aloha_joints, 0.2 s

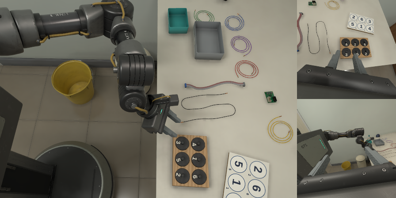R joints 44 48 -9 122 -61 44 -97, 404 -176 406, -17 98 -7, 98 16 -8, 110. L joints 70 31 -71 116 -82 -47 -34, 580 142 145, 62 -19 -76, -28 -96 1, 40. Torso joints 740. Camera 496 -79 844, 0 42 -91, 100 1 0
[1.227, 0.545, -1.238, 2.024, -1.438, -0.827, -0.602, 0.36, 0.771, 0.830, -0.157, 2.125, -1.073, 0.767, -1.692, 1.00, 0.740]

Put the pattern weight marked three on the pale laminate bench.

[1.281, 0.490, -1.366, 1.916, -1.368, -0.789, -0.590, 0.36, 0.770, 0.829, -0.157, 2.127, -1.072, 0.765, -1.692, 1.00, 0.740]
